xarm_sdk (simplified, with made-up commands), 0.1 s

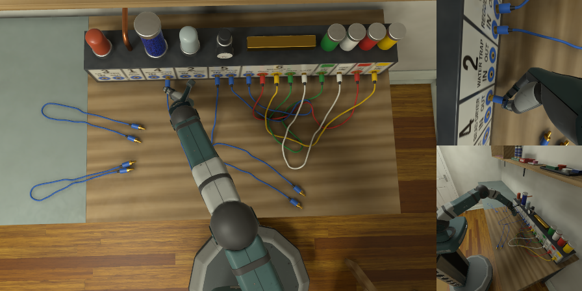R 668 443 49, 50 74 -44, 0 -51 -86, 0, tips 11 38 124, 16 54 126, 6 44 72. Base. Camera 366 235 1276, 13 2 -99, 19 -98 1
arm.set_servo_cartesian([667.7, 442.9, 49.1, -117.4, -14.9, -26.2])
arm.set_gripper_position(0)
arm.move_thumb(10.9, 38.2, 124.4)
arm.move_index(16.1, 54.4, 126.4)
arm.move_middle(5.9, 43.7, 71.6)
base.move(0.0, 0.0, 0.0)

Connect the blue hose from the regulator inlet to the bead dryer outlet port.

arm.set_servo_cartesian([686.2, 447.8, 55.2, -116.9, -15.3, -26.4])
arm.move_thumb(16.8, 55.8, 118.8)
arm.move_index(19.1, 36.2, 119.2)
arm.move_middle(5.9, 43.7, 68.5)
